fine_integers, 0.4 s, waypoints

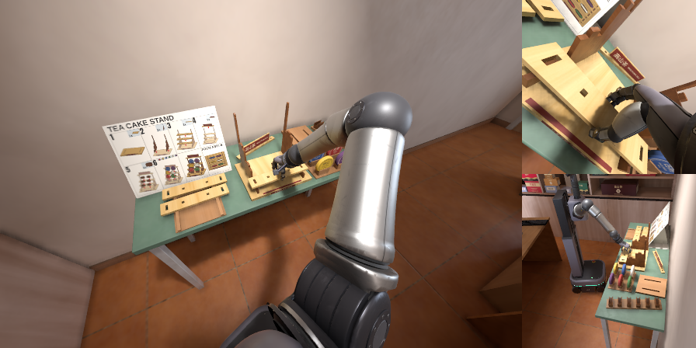R 468 -443 62, -1 0 -100, 96 -27 -1, 48, tips 12 8 105, 20 69 105, 5 69 105, -8 36 47. Base. Head -39 47. Camera 113 -53 611, 53 -44 -73, -63 -77 0
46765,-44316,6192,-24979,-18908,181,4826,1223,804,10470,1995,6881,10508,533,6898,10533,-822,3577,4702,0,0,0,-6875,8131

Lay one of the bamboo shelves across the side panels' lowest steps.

46712,-44383,5039,-24973,-18917,172,3344,1453,3458,9969,1890,5518,10311,446,5533,10210,-820,3580,4694,-7,-6,0,-6876,8131
